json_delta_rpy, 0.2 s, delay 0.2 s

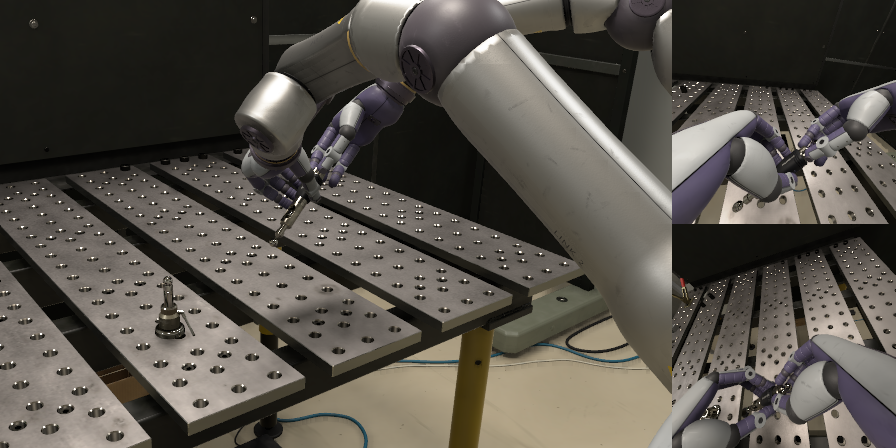R 674 -59 180, -4 77 -64, 78 -38 -50, 11, tips 17 39 136, 24 68 137, 6 66 138, -13 63 134. L 674 -21 152, -8 -67 -74, -99 10 2, 18, tips 16 -35 137, 24 -70 138, 5 -68 137, -13 -65 133. Camera 20 733 476, 58 -74 -35, -78 -63 4

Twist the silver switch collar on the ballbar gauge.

{"right": {"position": {"x": -0.7, "y": -0.6, "z": -0.9}, "rotation": {"roll": -0.3, "pitch": -11.0, "yaw": 9.2}, "grip": 0.00, "thumb": {"thumb_x": -0.8, "thumb_y": -5.1, "thumb_z": 2.2}, "index": {"index_x": 0.0, "index_y": 3.8, "index_z": 1.2}, "middle": {"middle_x": 0.0, "middle_y": 1.8, "middle_z": 0.8}}, "left": {"grip": 0.03}}
